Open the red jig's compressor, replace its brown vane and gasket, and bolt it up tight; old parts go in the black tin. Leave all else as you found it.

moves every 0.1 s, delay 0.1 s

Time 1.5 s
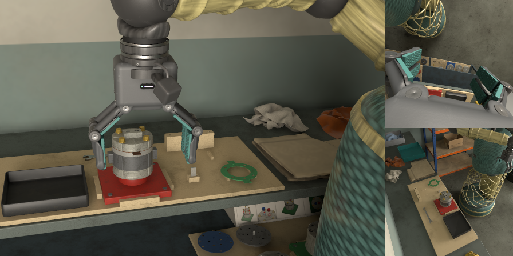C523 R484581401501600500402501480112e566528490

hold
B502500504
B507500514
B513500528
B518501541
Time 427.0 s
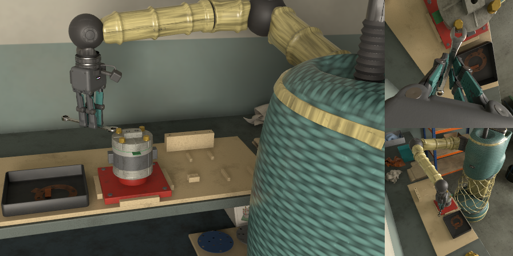C523 R435622537500600500459500409014e550555575

R502500502500502499500
R503499503500505500500
R503499504500507500500
R504499504500508500500
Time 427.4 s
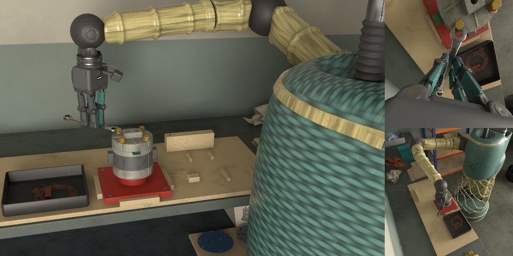C523 R436622538500600500454500411014e551555575

R505500503500507499500
R505500503500507499500
R505500501
R504499499500501500500
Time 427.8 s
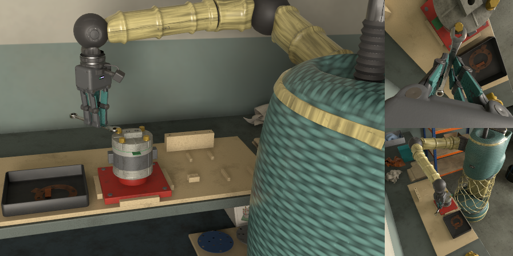C523 R437622540500600499445500417014e553554576

R504499498
R504499498
hold
hold
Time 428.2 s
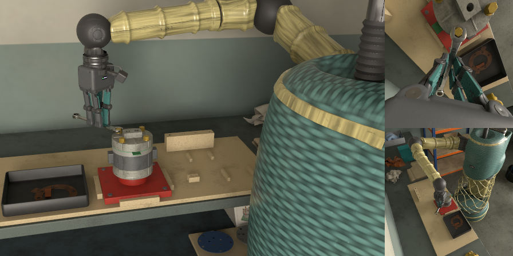C523 R439622539500600500444500417014e554554576

R503500503500508500500
R506500507500516500500
R508499508500519500500e509500503
R509499507500519500500
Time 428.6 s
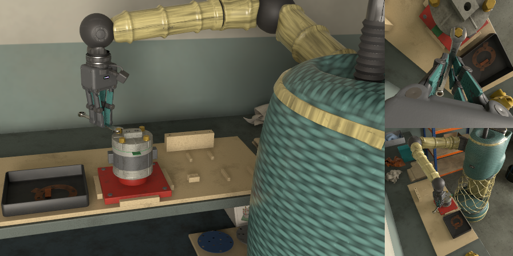C523 R441622541500600499432500427014e556553577

R509499506500518499500
R509499506500518499500
R510499505500519499500
R511499504500519499500
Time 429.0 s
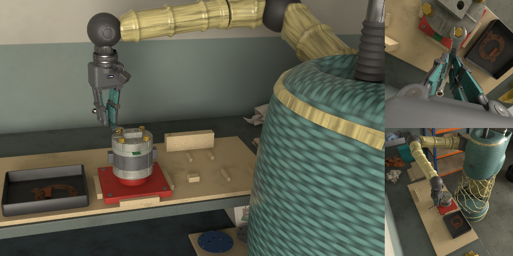C523 R445622544500600500414500449014e560552578

R511499503500518499500
R511500503499518499500
R512500502499519499500
R512500501499518499500
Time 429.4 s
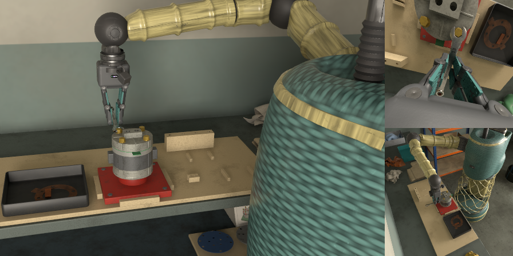C523 R449622546500600500403500476014e565550579

R508500500499511499500
hold
hold
R505499499500507500500
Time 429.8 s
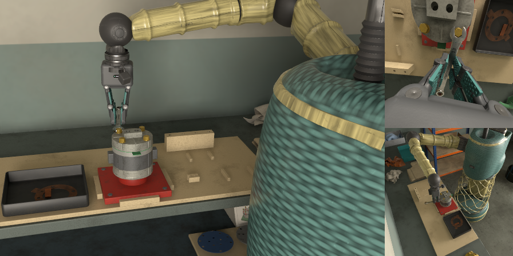C523 R451622547500600500401500489014e567549579

R510499498500515500500
R512499498500518500500
R512499497499517499500
R512499496499517499500
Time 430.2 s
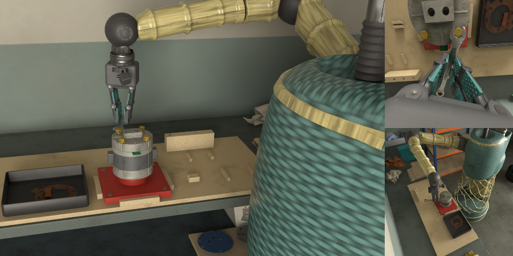C523 R455622547499600500400499510014e571547579

R512499496499517499500
R512499495499517499500
R512499494499518499500
R512500493498518499500
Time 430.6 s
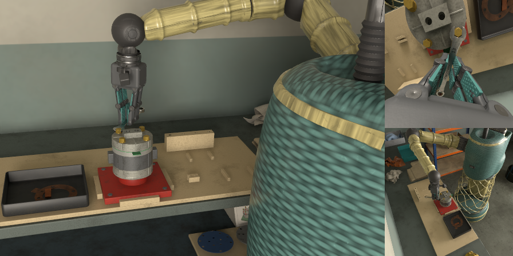C523 R459622546499600501406498534014e574545579

R511499492498518499500
R511499491498518498500e505497500
R510499491498517499500e504498500
R507499492498511499500e503499500
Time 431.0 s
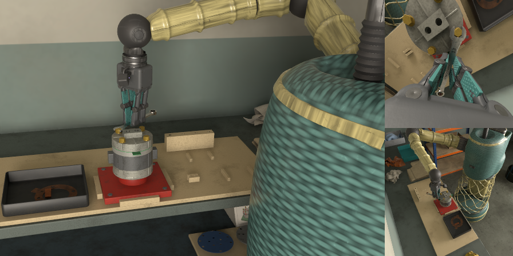C523 R463622545499600501418498557014e577542579

hold
hold
hold
R500499498498497499500
R498499501499493499500
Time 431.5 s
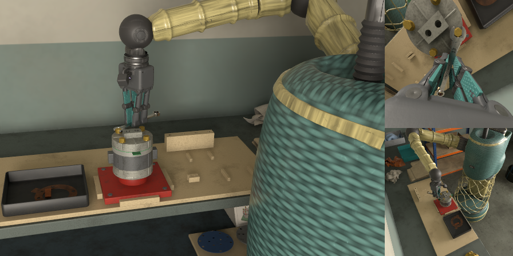C523 R464622544499600501421498561014e578542579

R499499504499494499500
R502499506
R504499509
R505498510
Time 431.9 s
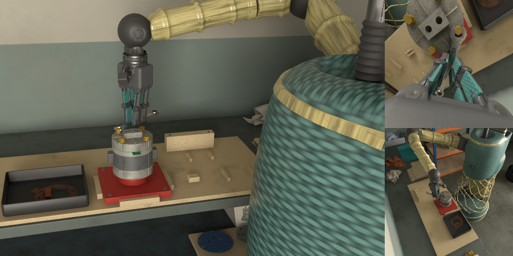C523 R463622546500600499417500556014e578543580

R504492507
R501486504500498500500
R496484499501490500500
R490486494501480500500
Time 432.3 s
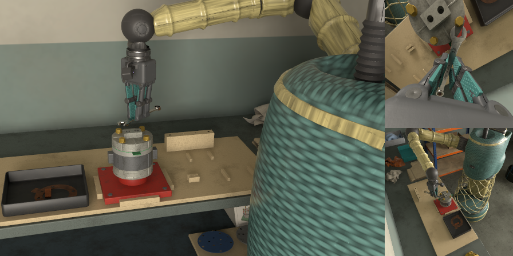C523 R465619549500600499417500555014e581543580

R482492488500467500500
R477498484500455499500
R475500483501451500500
R474499482501450500500
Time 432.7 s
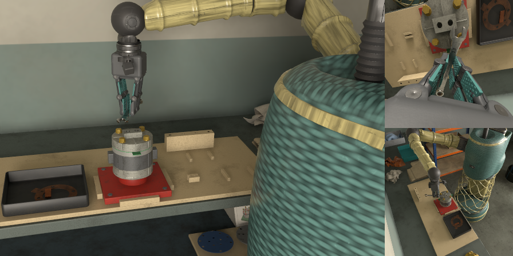C523 R458615545501600499400501510014e573544579

R476500482500450500500
R475500482500450500500
R475500483500450501500e473515497
R475499483500450501500e473515496
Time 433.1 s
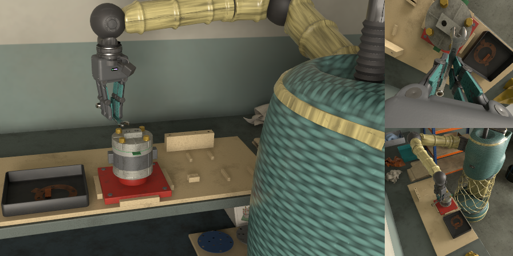C523 R447615537501600500422501438014e561548577

R476500483501450500500e474512494
R476501483501452500500
R480507486500461500500
R487513489500472500500
